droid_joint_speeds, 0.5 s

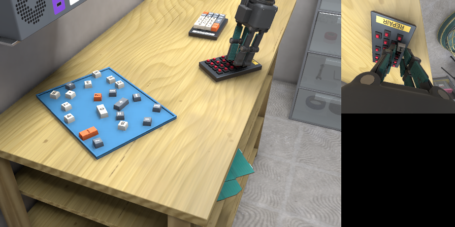R joints 162 41 -25 112 -21 -30 -63, 591 -587 51, 20 17 -96, -65 76 0, 22. Torso joints 546. Camera 555 317 539, 19 -77 -61, -97 -25 1

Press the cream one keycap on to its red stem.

[0.02, -0.01, 0.00, 0.00, 0.00, -0.01, 0.00, 0.80, 0.000]
